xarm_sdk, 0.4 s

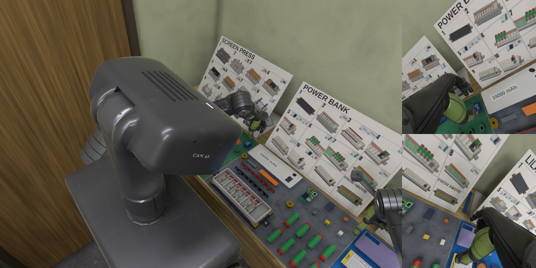R 579 -250 94, -17 3 -98, 97 -17 -17, 59, tips 15 -4 124, 15 97 125, 6 43 75, -10 40 66, -21 39 59. L 585 216 113, 0 0 -100, -100 -9 0, 36, tips 15 -21 124, 24 -72 125, 6 -72 125, -10 -40 66, -21 -39 60. Base. Camera -50 -223 862, 44 54 -72, 78 -62 1
right.set_servo_cartesian([578.5, -250.1, 94.2, -170.0, 0.1, 79.9])
right.set_gripper_position(521)
right.move_thumb(15.2, -3.6, 124.4)
right.move_index(14.9, 97.3, 125.2)
right.move_middle(6.3, 43.2, 74.6)
right.move_ring(-9.9, 39.9, 65.7)
right.move_little(-21.1, 38.7, 59.2)
left.set_servo_cartesian([585.1, 216.1, 112.7, 180.0, 0.2, -84.8])
left.set_gripper_position(320)
left.move_thumb(15.0, -21.1, 124.2)
left.move_index(23.9, -72.3, 125.4)
left.move_middle(6.4, -72.0, 125.4)
left.move_ring(-9.7, -40.3, 66.2)
left.move_little(-21.2, -39.0, 59.6)
base.move(0.0, 0.0, 0.0)

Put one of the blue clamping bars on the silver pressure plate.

right.set_servo_cartesian([591.6, -246.7, 83.9, -169.6, 0.1, 77.4])
right.set_gripper_position(525)
right.move_thumb(15.4, -4.1, 124.3)
right.move_index(15.0, 97.6, 125.2)
right.move_middle(6.3, 43.1, 74.6)
right.move_ring(-9.9, 40.0, 65.9)
right.move_little(-20.6, 38.8, 58.3)
left.set_servo_cartesian([584.0, 216.7, 113.2, 180.0, 0.2, -84.8])
left.set_gripper_position(322)
left.move_thumb(15.3, -21.6, 124.3)
left.move_index(23.8, -71.7, 125.6)
left.move_middle(6.4, -71.2, 125.4)
left.move_ring(-9.7, -40.4, 66.2)
left.move_little(-21.0, -38.9, 59.7)
base.move(-0.2, 0.2, 0.0)
